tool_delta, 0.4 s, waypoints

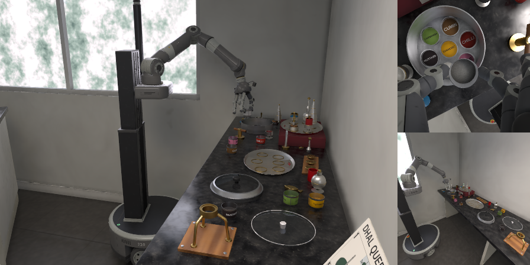R 312 461 2064, 22 94 -27, -70 -4 -71, 49, tips 0 -38 176, 30 103 173, 0 34 178, -30 100 174. Base. Camera 604, 0 29 96, 100 1 0

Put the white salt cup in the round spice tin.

R474457516501500499485t500505499i500500500m500493499r500500500
